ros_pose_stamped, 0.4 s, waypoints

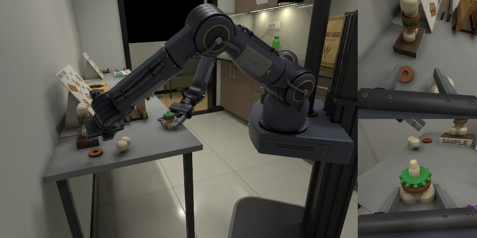R 511 122 839, 31 86 -41, 94 -34 0, 69. L 642 400 899, 61 -49 -62, -62 -78 1, 69. Base. Camera 138 950 1206, 34 -87 -36, -94 -35 -5
right_pose: {position: {x: 0.5106, y: 0.1216, z: 0.8391}, orientation: {x: -0.686, y: -0.484, z: -0.444, w: 0.313}}
right_gripper: {position: 0.0685}
left_pose: {position: {x: 0.6417, y: 0.4005, z: 0.8986}, orientation: {x: 0.851, y: -0.293, z: 0.411, w: 0.147}}
left_gripper: {position: 0.0685}
base: {forward: 0.0000, left: 0.0000, turn_left: 0.000}

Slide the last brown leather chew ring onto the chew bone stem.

right_pose: {position: {x: 0.5105, y: 0.1215, z: 0.8394}, orientation: {x: -0.686, y: -0.484, z: -0.444, w: 0.314}}
right_gripper: {position: 0.0589}
left_pose: {position: {x: 0.6651, y: 0.4195, z: 0.8758}, orientation: {x: 0.850, y: -0.290, z: 0.415, w: 0.144}}
base: {forward: 0.0001, left: 0.0000, turn_left: 0.000}
